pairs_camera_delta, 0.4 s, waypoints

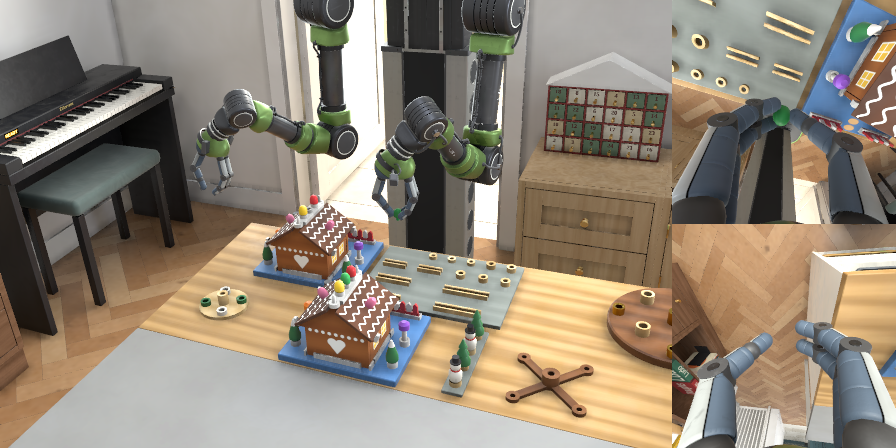R -330 -99 1983, -12 92 38, 92 24 -30, 25, tips 0 -21 146, 12 21 147, -12 21 147. L 139 -30 1732, 7 88 47, -98 -3 20, 9, tips 0 13 145, 12 -12 146, -12 -13 147. Base. Camera 951, -7 -88 -48

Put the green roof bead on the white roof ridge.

R: position x=+0 y=+0 z=+0 grip=+1 thumb thumb_x=+0 thumb_y=+0 thumb_z=+0 index index_x=+0 index_y=+0 index_z=+0 middle middle_x=+0 middle_y=+1 middle_z=+0 | L: position x=-164 y=-49 z=-26 rotation rx=+0.6 ry=+8.0 rz=+4.0 grip=-9 thumb thumb_x=+0 thumb_y=-8 thumb_z=-3 index index_x=+0 index_y=+6 index_z=-2 middle middle_x=+0 middle_y=+7 middle_z=-2 | base forward=+0 left=+0 turn_left=+0.0
